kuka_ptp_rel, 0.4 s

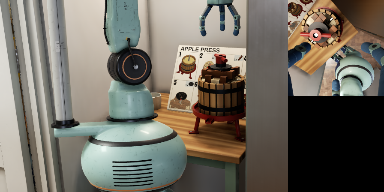R joints 70 -7 108 10 75 122, 138 -321 1129, 0 0 -100, -97 25 0, 107, tips 0 -62 147, 53 31 147, -54 31 147. Torso joints 218. Base. Camera -1533 -68 1423, 95 2 -30, 0 -100 -6

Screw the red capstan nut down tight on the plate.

END
